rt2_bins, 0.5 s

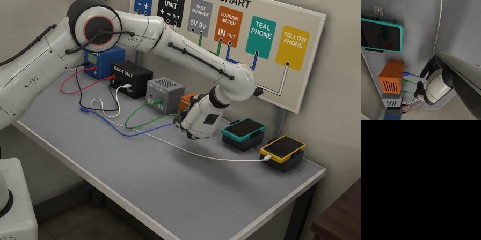R 695 180 97, 0 97 -25, -22 -25 -94, 4, tips 24 49 155, 25 85 157, 9 62 105, -14 57 93, -30 55 85. Base. Camera 60 -885 674, 45 78 -44, 89 -43 14

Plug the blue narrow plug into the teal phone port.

0 111 142 134 126 104 154 244 128 126 128 128 128 128 128 128 128 128 128 128 128 128 128 128 128 128
